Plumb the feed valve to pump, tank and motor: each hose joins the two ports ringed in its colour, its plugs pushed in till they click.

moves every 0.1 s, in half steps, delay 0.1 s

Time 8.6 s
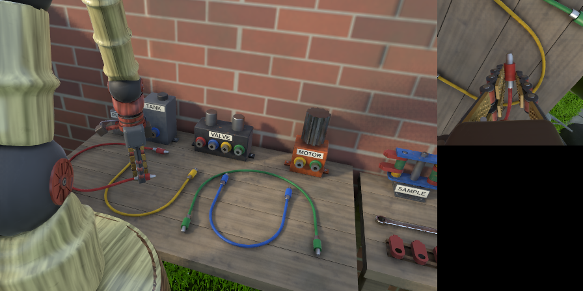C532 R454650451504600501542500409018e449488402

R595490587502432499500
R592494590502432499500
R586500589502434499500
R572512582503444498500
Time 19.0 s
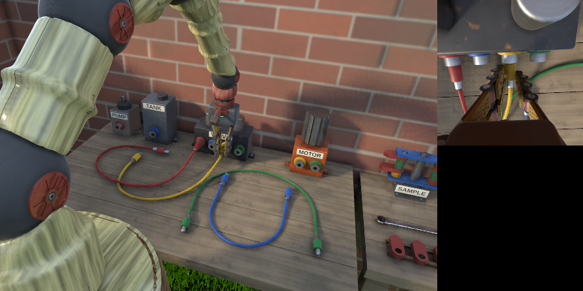C532 R510657490502600506595500469018e480515418

hold
hold
R515492543
R513492532511500495500
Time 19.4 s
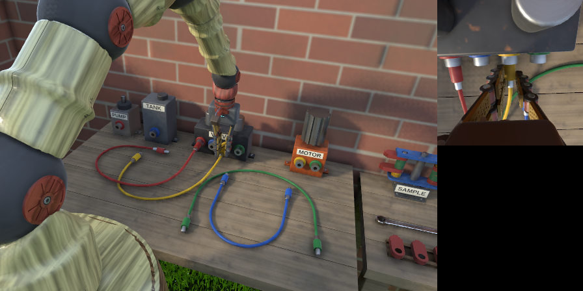C532 R510657490501600505595500469018e480516418

R508492519508502497500
R502494506504502499500
R499496496502502499500
R498496494
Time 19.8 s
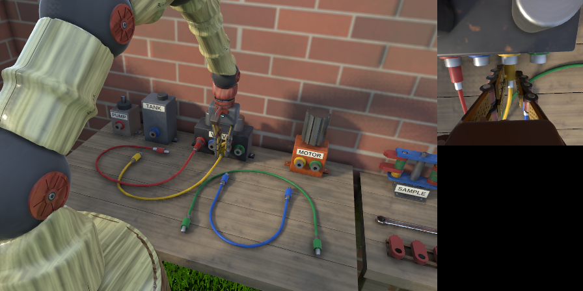C532 R510657490501600505595500469018e480514417

hold
hold
R499496496502500499518
hold
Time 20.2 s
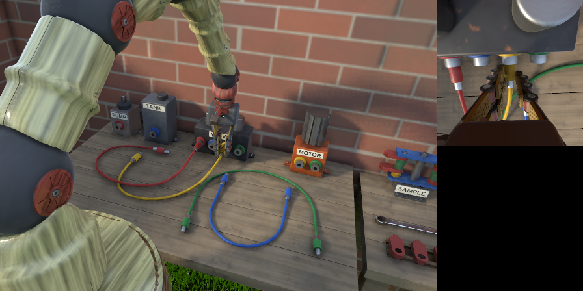C532 R510657490502600505595500469018e479513417

hold
hold
hold
R499496496
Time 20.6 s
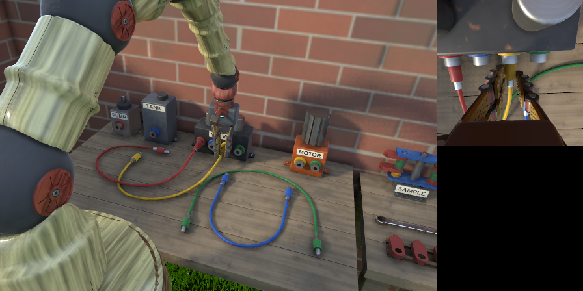C532 R509657490502600505595500469027e479513417

hold
hold
R498490490
R492476471
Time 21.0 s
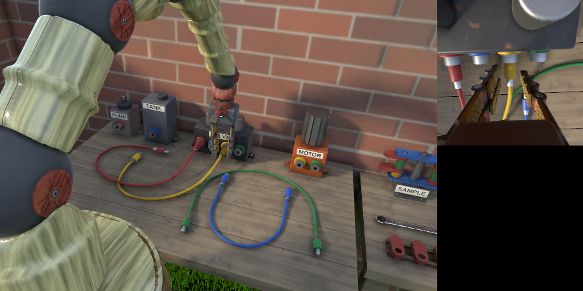C532 R509656489502600505595500469036e479512416

R484460453
R478448437501502502500
R460450453498522501500
R433466491497552502500
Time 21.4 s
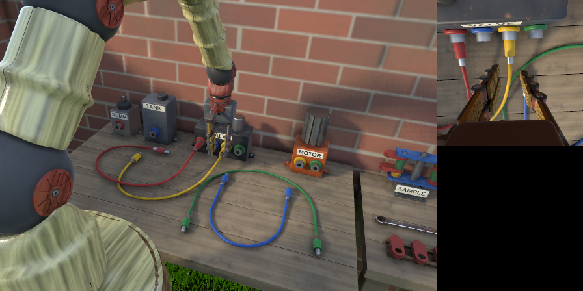C532 R504647479502600506593500463036e475500409

R412486532497576502500
R406498554497584502500
R405500556497586502500
R408500554500586503500
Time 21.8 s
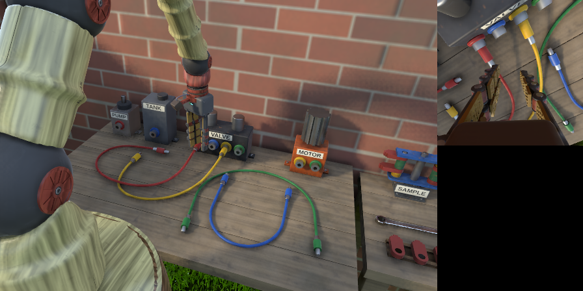C532 R485646489504600502557499418036e464502414

R411500550501586504500
R412502549501586504500
R420504546502578503500
R431506541502568503500
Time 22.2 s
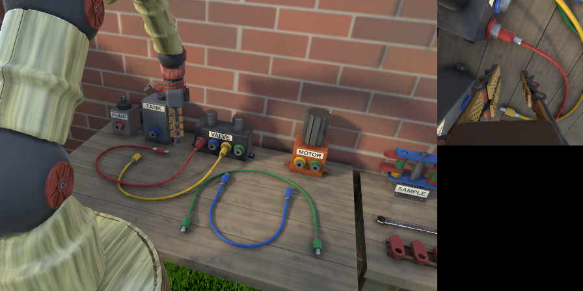C532 R466648500503600499499499400036e454508421

R447502532502554503500
R462500522502540503500
R476500512501524502500
R491496504501510502500
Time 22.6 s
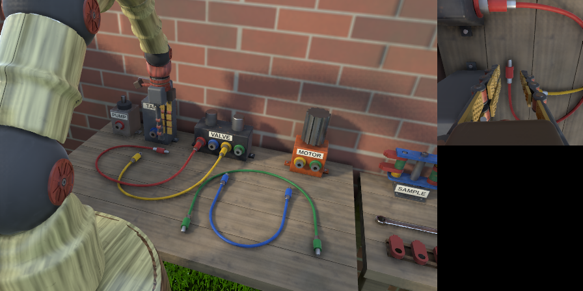C532 R457649506501600499469500405036e450512424

hold
hold
hold
R492514496505500497494
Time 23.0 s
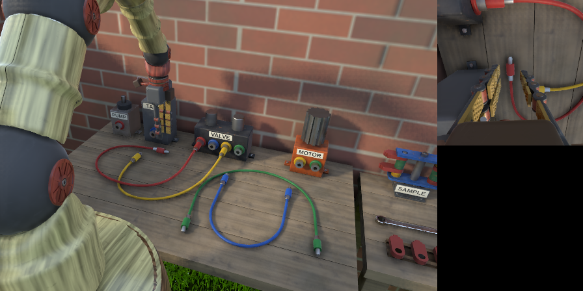C532 R457649506501600499468500405036e450512424

R485532496510500493500
R477546494513498491500
R476548497515498490500
R484548499510500493500
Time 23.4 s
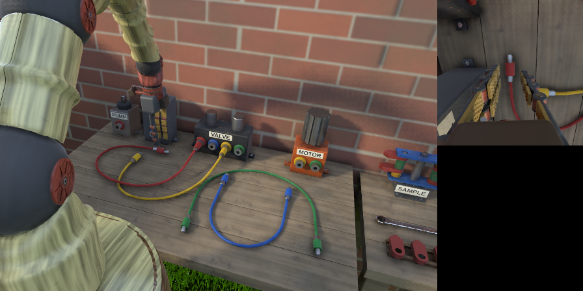C532 R452658506507599507469509405035e445514425

R493540500507500495500
R501530502
R502522499503500500479
R503510498
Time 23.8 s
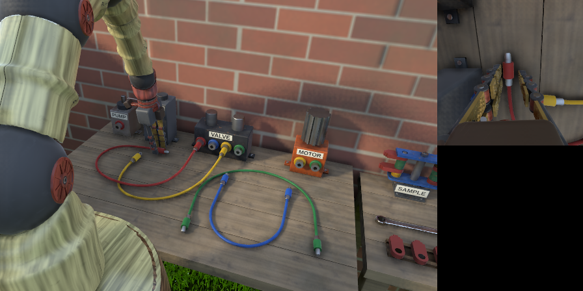C532 R451666506509599510469513406027e444519426

R502504496500500500500
hold
hold
R500474493
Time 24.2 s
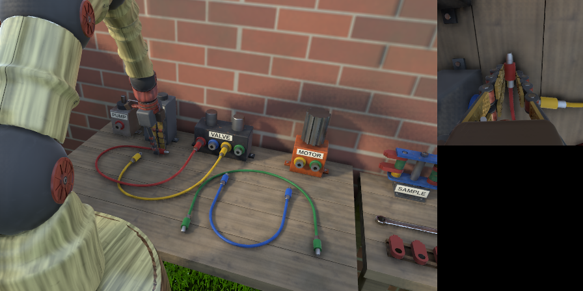C532 R452666506509599510469513406019e444520427

R498448487
R496416481
R488406472498496501500
R458428468497472500500
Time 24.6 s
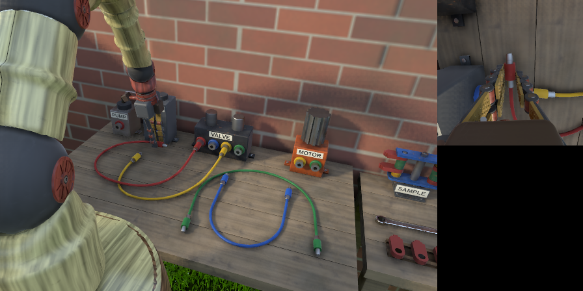C532 R450652503509599511470513406018e443508420

R427464468496446501500
R403490487493424500500
R398496510490412500500
R394498520490406500500
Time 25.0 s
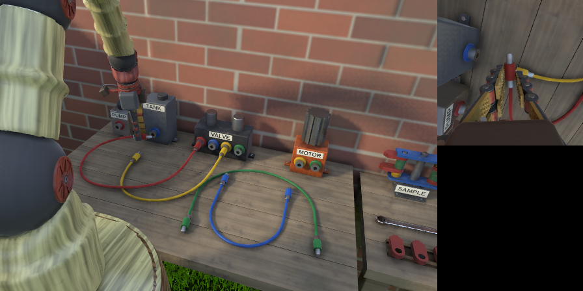C532 R432648500504599509520508402018e435504419

R396496522493404500500
R400496521494404499500
R407500524495408496500
R428516533497420495500
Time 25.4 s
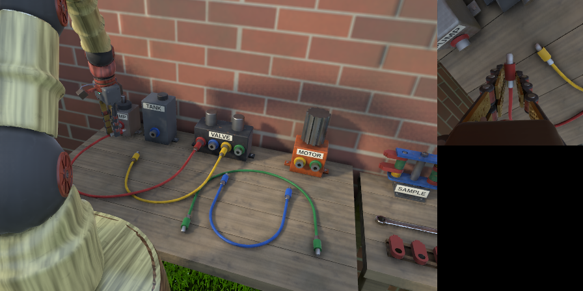C532 R410649506501600505578502438018e424511422

R454528542498434497500
R486532539499458498500
R506526533500478500500
R510512515501490502500
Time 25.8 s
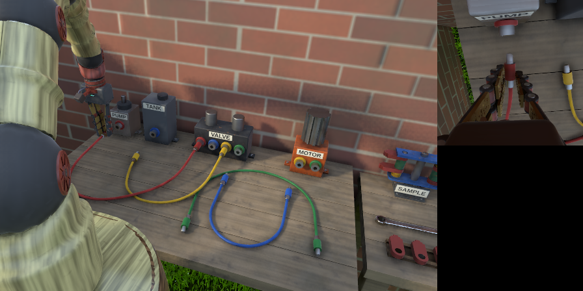C532 R405656514502600503595499468018e421522428

R504500502
hold
hold
hold
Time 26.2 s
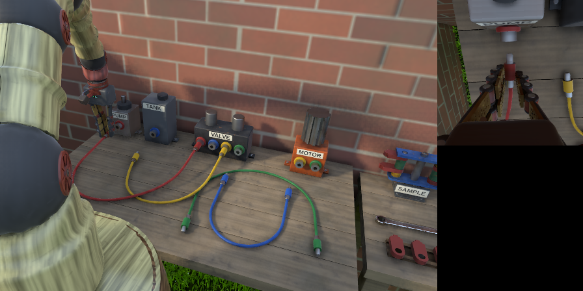C532 R405656515501600504595500469018e422523428

R505496507
R506496513
R506496515
R506498513
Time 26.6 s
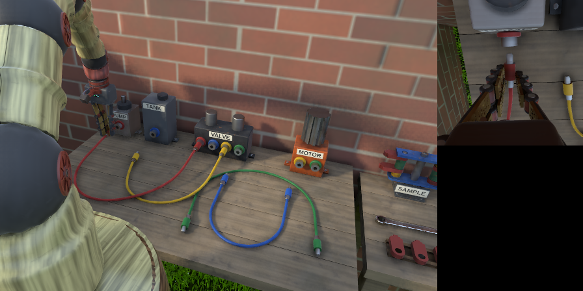C532 R406656517501600504595500469018e422525429

R508494514
R509492516
R510492525502500499500
R514492534506500498500
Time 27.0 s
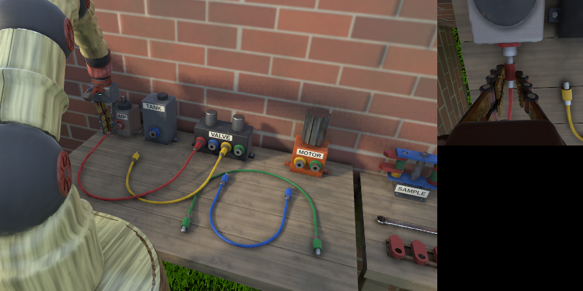C532 R407656521501600503595500469018e423529431

R515490543510500498500
R518490546514500495500
R515488543
hold
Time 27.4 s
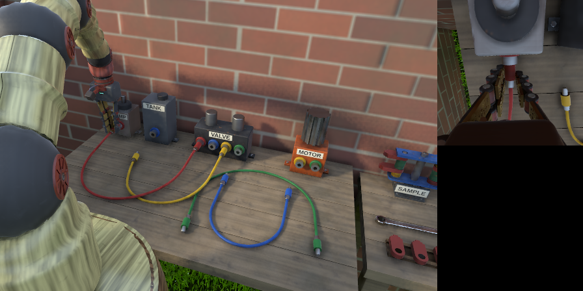C532 R408656524502600504595499469018e423534433

hold
R513488540
R509488528512500499500
R506488515507500500500
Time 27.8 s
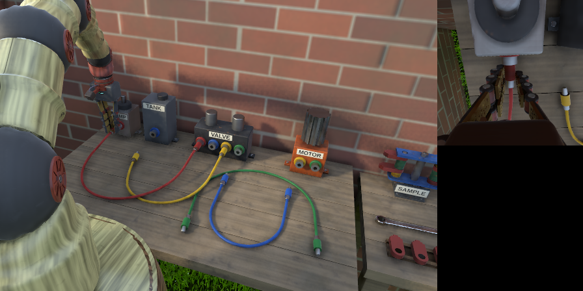C532 R408656524502600503595499469018e423534433

R502490503506500501500
R500492493501502502500
R500492490
hold
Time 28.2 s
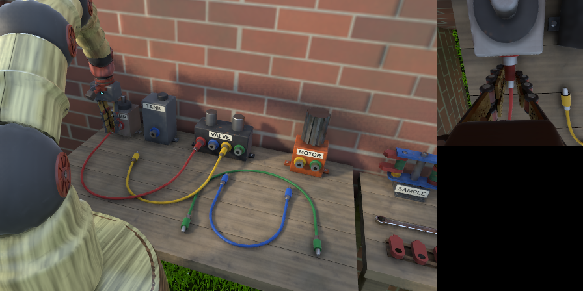C532 R408656524501600503595500469018e423531432

hold
R501492492500500500518
hold
hold
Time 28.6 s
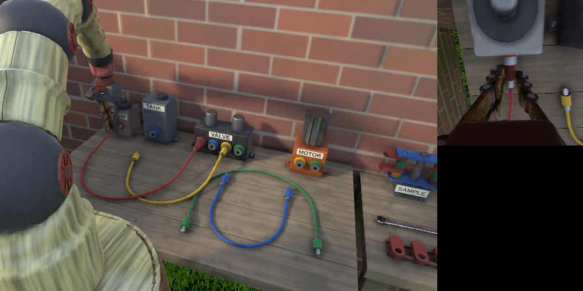C532 R408656524501600504595500469018e423530432

hold
hold
hold
hold
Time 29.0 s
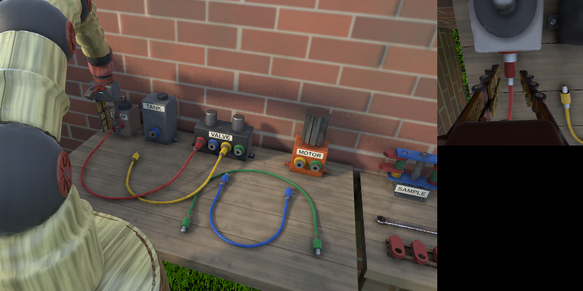C532 R408656523501600504595500469036e423530431

hold
R500492493
R495482479
R490470461
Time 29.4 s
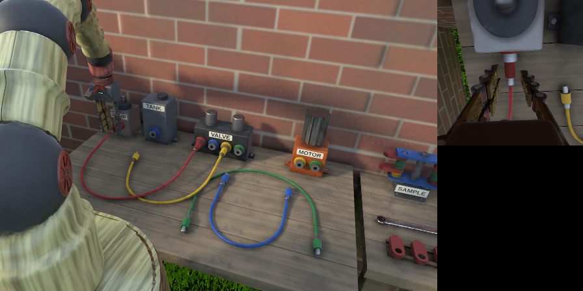C532 R407655521501600503595500469037e423528431

R483456441
R487450426
R524458415
R562476408
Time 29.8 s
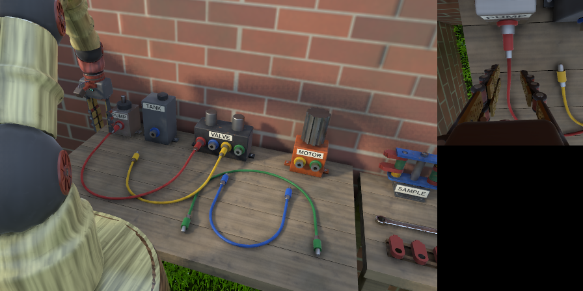C532 R406647507501600504595500469036e423511422

R590490408
R599496411
R600498413499502498500
R600498416
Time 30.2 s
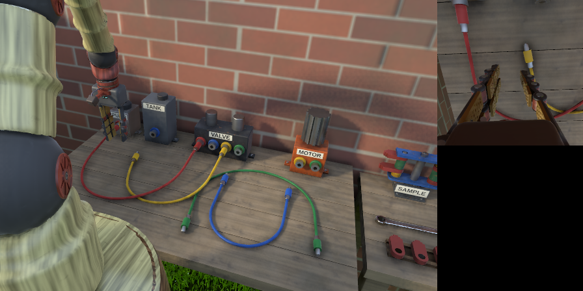C532 R426646488501600505595500469036e433498413

R606498424
R612498434
R619500447
R623500456
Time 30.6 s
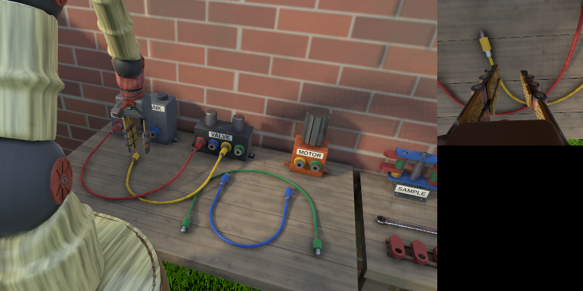C532 R449646474501600505595500468036e446492407

R626500464
R626502468
R628502477502500499500
R628502484
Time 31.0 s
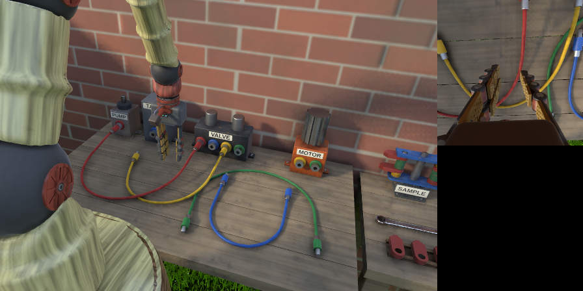C532 R476647468501600505595501468036e461492404

R627502490500502497500
R623502495
R610502497
R592500499
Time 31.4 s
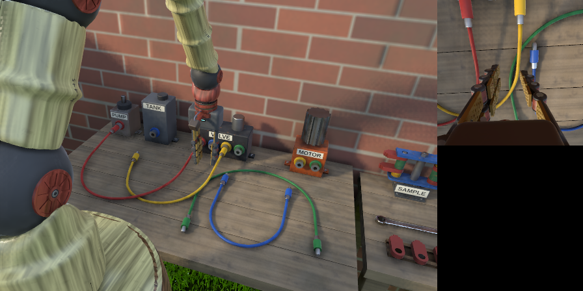C532 R501648466501600505595501468036e475495403

R568498499
R547498501
R523498498
hold
